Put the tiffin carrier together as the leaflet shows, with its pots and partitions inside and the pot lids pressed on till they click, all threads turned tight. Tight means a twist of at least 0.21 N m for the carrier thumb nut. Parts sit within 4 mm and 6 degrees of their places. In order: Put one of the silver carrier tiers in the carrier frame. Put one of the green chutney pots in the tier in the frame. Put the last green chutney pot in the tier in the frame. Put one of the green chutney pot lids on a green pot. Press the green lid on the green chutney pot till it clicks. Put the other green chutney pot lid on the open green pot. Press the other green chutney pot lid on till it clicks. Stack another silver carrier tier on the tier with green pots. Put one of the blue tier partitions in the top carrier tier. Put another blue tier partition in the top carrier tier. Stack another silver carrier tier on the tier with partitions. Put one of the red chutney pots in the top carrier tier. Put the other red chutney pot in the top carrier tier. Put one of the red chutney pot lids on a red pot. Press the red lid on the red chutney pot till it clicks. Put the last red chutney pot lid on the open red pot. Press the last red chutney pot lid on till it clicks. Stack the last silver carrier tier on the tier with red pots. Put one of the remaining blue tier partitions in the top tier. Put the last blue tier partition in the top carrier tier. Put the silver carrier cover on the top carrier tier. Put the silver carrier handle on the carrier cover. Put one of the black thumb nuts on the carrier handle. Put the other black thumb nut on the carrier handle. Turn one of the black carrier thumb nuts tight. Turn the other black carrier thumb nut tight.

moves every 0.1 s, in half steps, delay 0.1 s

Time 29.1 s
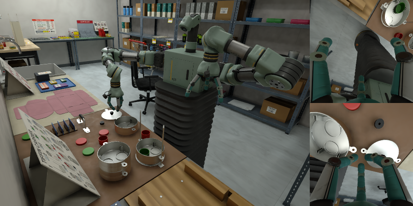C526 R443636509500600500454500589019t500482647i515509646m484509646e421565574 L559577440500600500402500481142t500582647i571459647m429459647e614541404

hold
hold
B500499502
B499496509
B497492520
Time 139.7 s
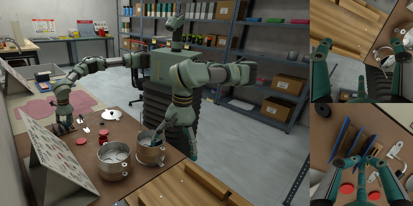C526 R375650479491599511578500563000t500490646i506504646m494504646e399575539 L522596375500600500400500495142t500581647i570459647m429459647e582544413

R504448501500504500500
R513416498498512500500m516490488
R526392492498524500500
R550382484496532499500m517489488
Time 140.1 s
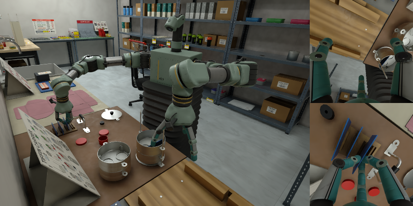C526 R376642478492599511580500560000t500491646i505504646m494504646e399569540 L522596375500600500400500495142t500581647i570459647m429459647e583544413

R573388477498536500500
R597406467498536500500
R611424459498536498500
R622438455498536498500 L502498502
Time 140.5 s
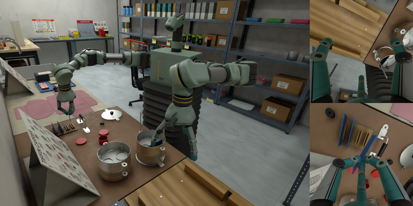C526 R387625474494599510590501544000t500491646i506504646m494504646e400560538 L523596375500600500400500495142t500581647i570459647m429459647e582544413

R624446455498536498500
R628448456498538498500
R628450456498538500500
R628448454498538498500
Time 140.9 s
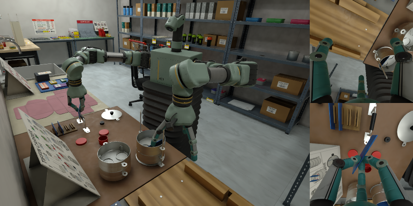C526 R407616466497599510597501524000t500491646i506504646m494504646e403557530 L523597375500600500400500495142t500581647i570459647m429459647e582544413

R628450454498536498500
R626450455500536498500
R626450455500536498500
R626450455500538498500
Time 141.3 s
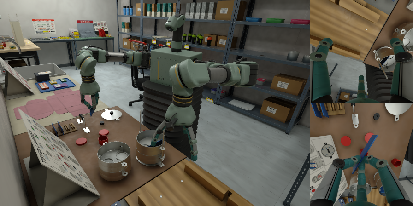C526 R428608458499599510600501504000t500491646i506504646m494504646e409554519 L523596375500600500400500495142t500581647i570459647m429459647e583544413

R626450455498538498500
R628450456500538498500
R626450455500536500500
R626450455500536498500e576488418
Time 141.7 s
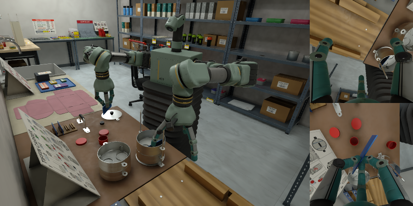C526 R448600451502599510598500482000t500491646i506504646m494504646e418552506 L523597375500600500400500495142t500581647i570459647m429459647e583544413

R626450455500536498500e582492419
R625450457500536498500
R625454457500538498500
R625468457500538500500
